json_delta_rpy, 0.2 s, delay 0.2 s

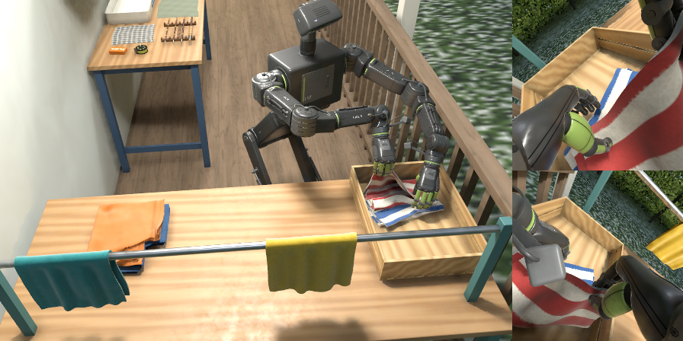R 543 -1 957, 9 -1 -100, 90 -44 8, 0, tips 15 34 123, 21 47 125, 5 44 124, -12 46 121, -28 49 109. L 638 76 863, -10 -13 -99, -71 70 -2, 58, tips 15 -10 124, 21 -83 125, 4 -84 125, -12 -84 122, -28 -86 109. Base. Camera 1407 -1050 2119, -65 37 -66, 52 86 -3

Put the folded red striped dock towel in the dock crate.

{"left": {"position": {"x": -0.2, "y": -0.2, "z": -0.4}}}
